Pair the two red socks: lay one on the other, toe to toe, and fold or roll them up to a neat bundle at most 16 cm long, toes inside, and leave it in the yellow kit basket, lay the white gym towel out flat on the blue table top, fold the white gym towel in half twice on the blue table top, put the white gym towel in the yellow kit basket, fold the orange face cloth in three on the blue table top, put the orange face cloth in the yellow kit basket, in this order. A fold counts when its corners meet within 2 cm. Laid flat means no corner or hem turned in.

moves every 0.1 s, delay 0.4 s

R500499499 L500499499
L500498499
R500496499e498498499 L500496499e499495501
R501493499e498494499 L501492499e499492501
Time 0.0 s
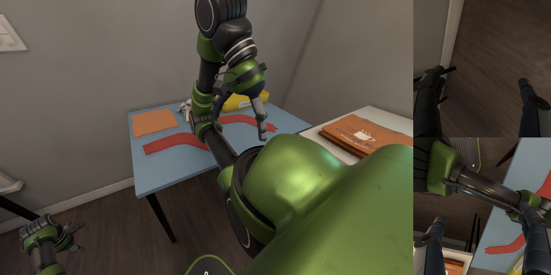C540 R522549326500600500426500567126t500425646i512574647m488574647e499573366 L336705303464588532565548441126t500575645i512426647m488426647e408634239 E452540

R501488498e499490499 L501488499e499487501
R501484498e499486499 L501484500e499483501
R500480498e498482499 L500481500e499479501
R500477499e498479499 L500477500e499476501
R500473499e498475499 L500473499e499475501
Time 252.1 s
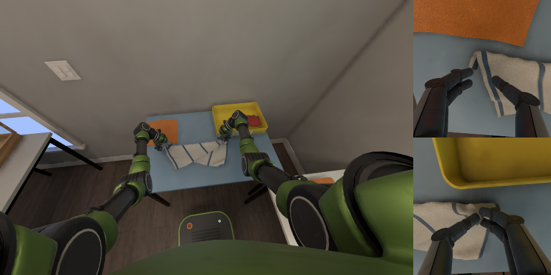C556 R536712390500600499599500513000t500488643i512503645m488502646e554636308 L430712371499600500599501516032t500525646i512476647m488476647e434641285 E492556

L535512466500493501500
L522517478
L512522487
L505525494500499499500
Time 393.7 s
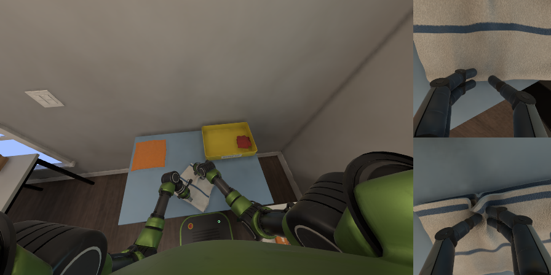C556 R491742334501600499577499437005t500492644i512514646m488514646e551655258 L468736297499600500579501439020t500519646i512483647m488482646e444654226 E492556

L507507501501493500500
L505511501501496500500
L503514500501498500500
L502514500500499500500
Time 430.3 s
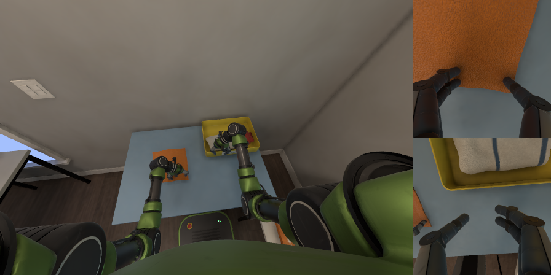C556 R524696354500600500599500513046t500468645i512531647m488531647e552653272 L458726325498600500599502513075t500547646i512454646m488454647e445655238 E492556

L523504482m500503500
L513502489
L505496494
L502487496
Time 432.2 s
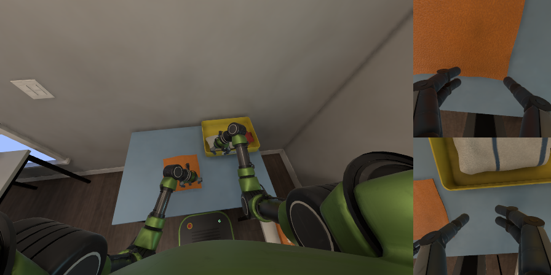C556 R524695354500600500599500513046t500468645i512531647m488531647e552653272 L478716311498600500599502512076t500547646i512454647m488455647e443654226 E492556

R454512498 L484500500500497500500i500512500
R441515498 L479500500500497500500t500488500i500512500m500512500
R433518497 L475500500500496500500t500497500i500502500m500502500
R430519498501500500500 L474500500500496500500t500493498i500506499m500506499
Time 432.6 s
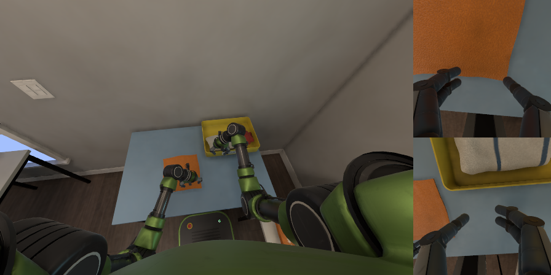C556 R520697354500600499599500513045t500469645i512530647m488530647e551653273 L477717312498600499599502513068t500543646i512458647m488458647e442654225 E492556

R429519498 L475500500501496500500t500498500i500501500m500501500
R429519498 L475500500501496500500t500493499i500505499m500505499
R429519498 L475500500500497500500t500500501i500501500m500501500
R429519498 L475500501500496501500t500496500i500504500m500504500
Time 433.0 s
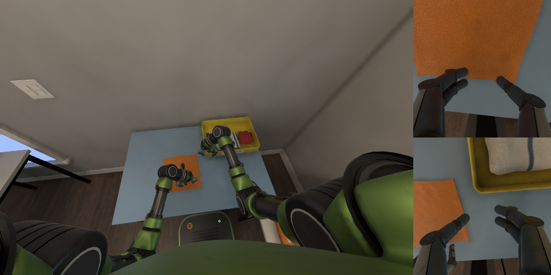C556 R502702354501600499599499513044t500469645i512530647m488530647e548652275 L471717312499600499599502517050t500534646i512467647m488467647e444654224 E492556

R429518498 L475500501500496501500t500502501i500500501m500500501
R430518498 L476501501500496501500
R437518498501500501500 L478502500500497500500t500502500
R447519498 L482505500500497500500m500499500
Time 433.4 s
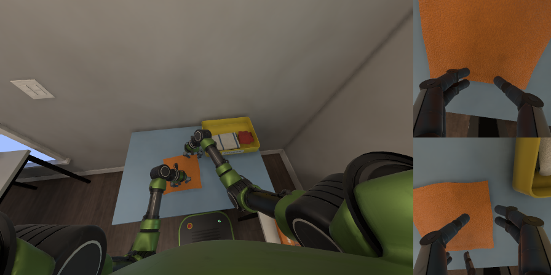C556 R478709354502600500599498513044t500469645i512530647m488530647e539649281 L462717312499600500598501521042t500530645i512470646m488470646e445654223 E492556

R463521498 L487512500
R478523499 L493518499
R491525499 L497523499
R497524500 L500524499
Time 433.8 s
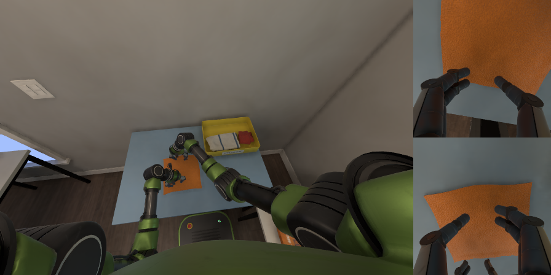C556 R453716354502600500599498513044t500469645i512530647m488530647e523640291 L453718313499600500597501526043t500531646i512470647m488470647e448654223 E492556

R500516500 L501517499
R501508499
R502503499
hold
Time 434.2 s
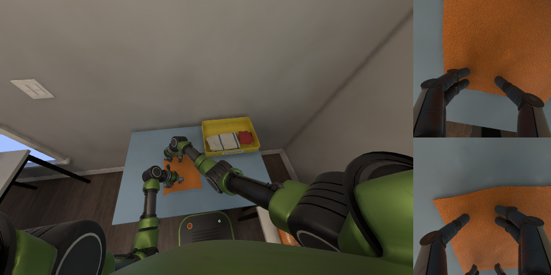C556 R447724354501600500599499513044t500469645i512530647m488530647e517635295 L451724313499600499596501527043t500531645i512470647m488470647e448654224 E492556

Lt500501501m500501500
R502503499
Rt500504500i500495500m500495500 Lt500496501i500506500m500505500
L500503499t500495500
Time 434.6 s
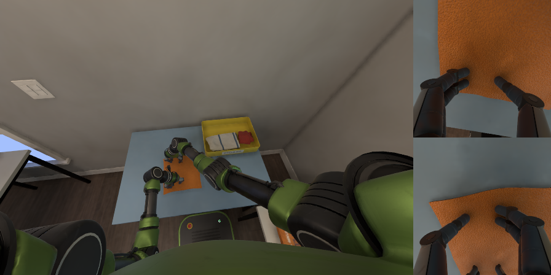C556 R446726354501600501599499513044t500469645i512530647m488530647e515633298 L451726314499600500596501527044t500530645i512470647m488469647e447654225 E492556

Lm500505500
Rt500504500i500495500m500495500 L500503499t500499500i500506500m500505500
Rt500504500i500495500m500495500 Li500506500m500505500
Rt500504500i500495500m500495500 Lm500505500
Rt500505500i500495500m500495500 Li500506500m500505500
Ri500495500m500495500 Li500506500m500505500
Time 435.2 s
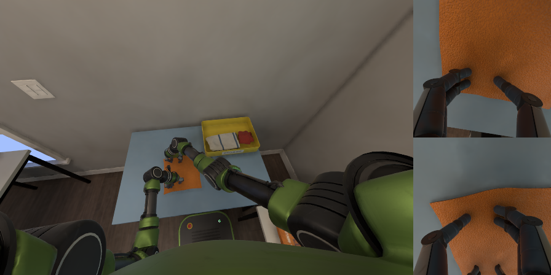C556 R446726355501600501599499513039t500472645i512528647m488528647e514633298 L451726314499600500596501527039t500529646i512474647m488473647e447654225 E492556

Rt500505500i500495500m500494500 Li500506500m500506500
Rt500505500i500494500 Li500507500m500506500
Rt500505500m500494500 Lm500506500
Rt500505500i500494500m500494500 Li500507500m500506500
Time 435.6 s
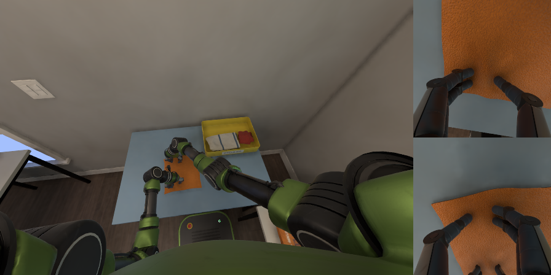C556 R446726355501600501599499513033t500475645i512525647m488525647e515633298 L451726314499600500596501527035t500529646i512478647m488477647e447654225 E492556

Rt500505500i500494500m500494500 Li500507499m500506500
Rt500505500i500494500m500493500 Li500507499m500506500
R502503498t500505500i500494500 Li500507499m500506499
Rt500505500i500494499m500493499 L501502499i500506500m500507500
